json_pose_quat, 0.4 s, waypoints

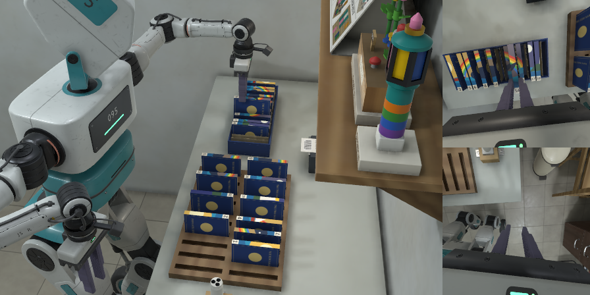R 270 -350 181, 0 0 -100, 0 -100 0, 32. L 325 545 162, 0 0 -100, 21 -98 0, 14. Base. Camera 841 -971 1191, -29 73 -62, 93 36 -1
{"right": {"position": [0.270, -0.350, 0.181], "rotation": [0.000, 1.000, -0.001, 0.000], "gripper": 0.032}, "left": {"position": [0.325, 0.545, 0.162], "rotation": [0.002, 0.994, 0.105, -0.001], "gripper": 0.014}, "base": [0.000, 0.000, 0.000]}

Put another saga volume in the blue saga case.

{"left": {"position": [0.326, 0.545, 0.155], "rotation": [0.001, 0.994, 0.105, 0.004], "gripper": 0.000}}
